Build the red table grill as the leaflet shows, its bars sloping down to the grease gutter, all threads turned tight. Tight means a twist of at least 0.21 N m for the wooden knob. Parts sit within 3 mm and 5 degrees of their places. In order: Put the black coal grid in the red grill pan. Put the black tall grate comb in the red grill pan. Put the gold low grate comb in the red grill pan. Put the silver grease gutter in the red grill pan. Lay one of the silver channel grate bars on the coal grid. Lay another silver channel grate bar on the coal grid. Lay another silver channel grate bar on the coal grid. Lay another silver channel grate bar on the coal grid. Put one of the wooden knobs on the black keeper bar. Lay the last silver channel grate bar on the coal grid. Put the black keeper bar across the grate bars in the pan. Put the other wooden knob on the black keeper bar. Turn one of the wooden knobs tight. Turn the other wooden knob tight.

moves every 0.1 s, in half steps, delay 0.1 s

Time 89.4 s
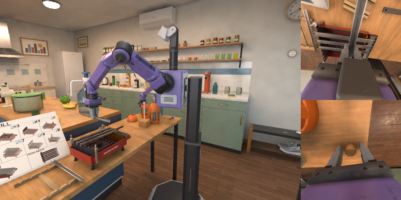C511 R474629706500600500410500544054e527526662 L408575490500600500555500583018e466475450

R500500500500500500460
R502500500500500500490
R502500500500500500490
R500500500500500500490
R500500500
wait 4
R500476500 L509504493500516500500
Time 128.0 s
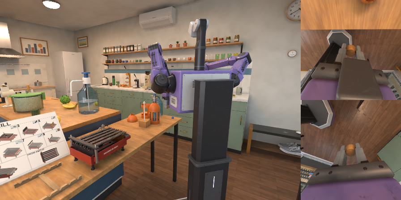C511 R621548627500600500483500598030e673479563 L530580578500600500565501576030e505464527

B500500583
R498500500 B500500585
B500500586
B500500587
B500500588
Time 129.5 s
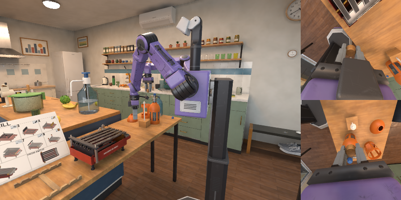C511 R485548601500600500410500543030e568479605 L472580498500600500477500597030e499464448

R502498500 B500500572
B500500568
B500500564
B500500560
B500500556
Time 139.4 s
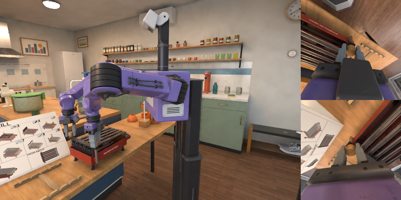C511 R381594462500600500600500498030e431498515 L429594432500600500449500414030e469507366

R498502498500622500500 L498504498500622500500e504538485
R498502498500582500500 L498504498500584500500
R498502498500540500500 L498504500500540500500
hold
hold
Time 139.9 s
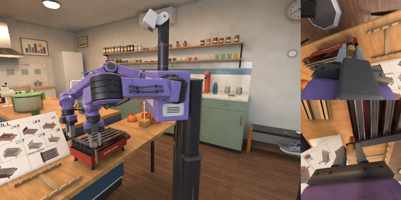C511 R381594462500600500582500443030e432497513 L429594432500600500410500456030e469511364

hold
L498500500
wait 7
R498502498500452500512 L498502500500454500512
R498502498500406500500 L498504500500406500500e498480504
R498502500500374500500 L498504500500376500500
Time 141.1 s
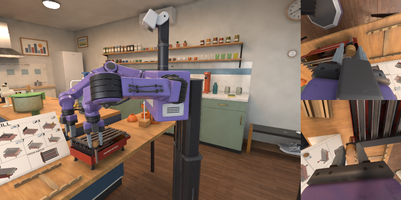C511 R381594462500600500597500476042e431497514 L429594432500600500432500427042e469509365

R500502502500370500500 L500502500500372500500
R502500500500370500500 L500498500500372500500e497468512
R502500500500372500500 L502498500500370500500
R500498500500372500500 L502500500500370500500e498468516
R500500500500370500500 L500500500498370500500
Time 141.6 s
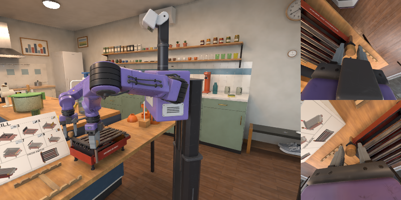C511 R381594462499600500569500572042e430500518 L429594432500600500529500404042e468502368

R500500500500370500500 L500500500500370500500e497466523
R500500500500370498500 L500498500500372500500
R500500500502372500500e498504502 L500500500500372500500e497464527
R500500500500370500500 L500500500500372500500
R500500500500370500500 L500500500500370500500e498462531
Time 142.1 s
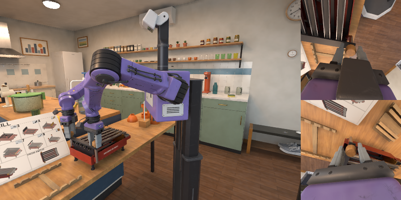C511 R381594462500600500471500596042e429502519 L429594432500600500597500477042e467493374

R500500500500370500500 L500500500500370500500
R500500500500372500500 L500498500500370498500
R500500500500372500500 L500500500500372498500e501460542
R500500500500372498500 L500498500500372500500
R500498500500370500500 L502500500500372500500e504464548
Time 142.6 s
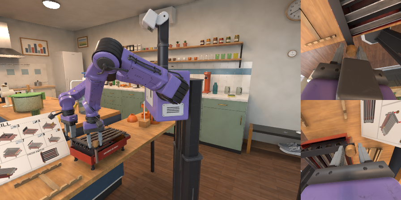C511 R381594462500600500406500534042e429504521 L429594432500600500575500566042e468483383

R500500500500370500500 L502500500500372500500
R502500500500370500500 L502500500500370500500e505466554
R500500500500372498500 L500498500500370500500
R500500500500372498500 L500500500500372500500
R500500502500370500500 L500500500500372500500
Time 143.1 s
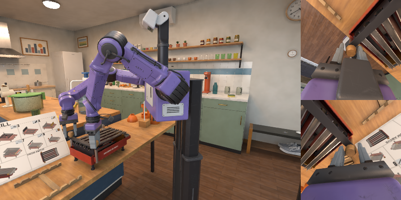C511 R381594462500600500431500428042e428505522 L429594432500600500470500596042e469474397

R500500500500370500500e500498500 L500500500500372500500e511478559
R500500500500370500500 L500498500500372500500
R502500498500378500500 L500500500500380500500
R500498500500418500500 L500500500500418500500
R500500500500462500500 L498500500500462500500
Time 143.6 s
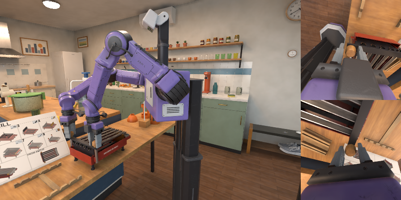C511 R381594462500600500512500401042e428505522 L429594432500600500408500538042e472470410

hold
hold
hold
L502500500
hold
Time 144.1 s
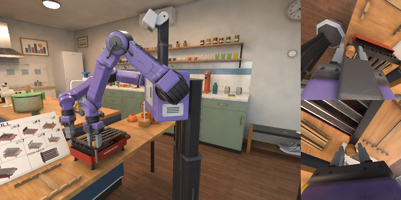C511 R380594462500600500513500401042e428506522 L429594432500600500407500537042e472470411

L502500502
L502500502
hold
hold
hold
R502498500500546500483 L500500500500546500483
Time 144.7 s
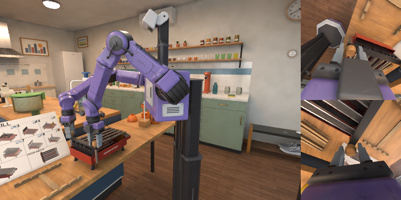C511 R380594462500600500511500401042e428506522 L429594432500600500408500539042e472470411

R500498500500592500500 L500500500500592500500e490512451
R500500500500624500500 L500500500500624500500
R500500500500628500500 L500500500500628500500
R500500500500630500500 L500500500500628500500
R500500500500630500494e503492492 L500500500500628500494e490530431
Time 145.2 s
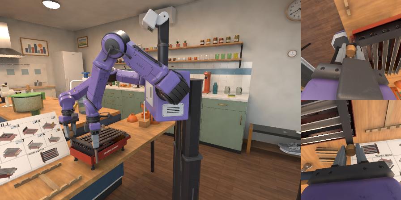C511 R381594462500600500431500427030e428505522 L429594433500600500471500596031e469474399

R500500498500630500500 L500500500502628498500
R500500498500628500500 L500500500502628498500
R500500498500628502500 L500500500500628498500
R500500498500630500500 L500500500500630500500e497540444
R498500498500630500500 L500500500502630500500
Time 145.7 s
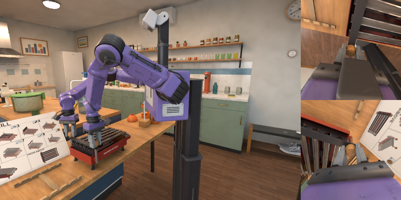C511 R381594462500600500406500533030e429504521 L429594432500600500575500566030e468482385

R498500498500630502500 L500500500502630500500
R498500498500630502500e503490492 L500500500500628500500e499544456
R498500498500630502500 L500500500500628500500
R498500498500628502500 L500500500500628500500
R498498498500628502500 L500500500502628500500e502542466
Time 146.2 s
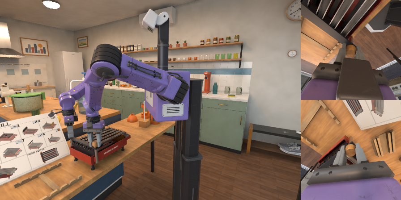C511 R381594462500600500481500598030e429502520 L429594432500600500595500468030e467492375

R498498500500630502500 L500500500500630500500
R498498500500630500500 L500500500500630500500e503542471
R498498500500630500500 L500500500500630500500
R498498500502630502500e506488485 L502500500500628500500e503540477
R498498500502630502500 L502500500500628498500
